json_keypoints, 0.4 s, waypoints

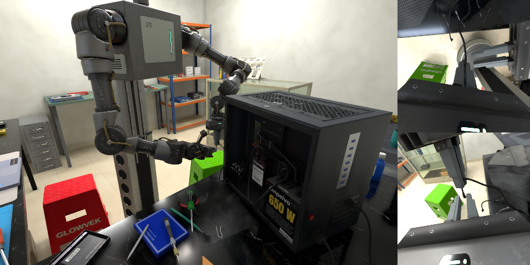R 336 98 867, 16 93 -34, 99 -17 1, 14. L 342 136 891, 3 -14 -99, -63 -77 9, 2. Base. Camera 730 -763 1321, -45 82 -36, 88 47 -2
{"right": {"points": [316.4, -13.3, 908.5, 319.0, 100.6, 867.1, 352.5, 94.9, 867.5]}, "left": {"points": [339.0, 152.3, 1009.9, 335.0, 126.9, 892.2, 349.2, 144.2, 890.1]}, "base": [0.0, 0.0, 0.000]}

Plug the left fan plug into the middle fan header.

{"right": {"points": [322.2, 17.5, 916.1, 322.1, 127.1, 864.3, 355.7, 122.2, 865.1]}, "left": {"points": [339.0, 152.7, 1009.8, 335.7, 128.1, 892.0, 348.4, 143.6, 890.1]}}
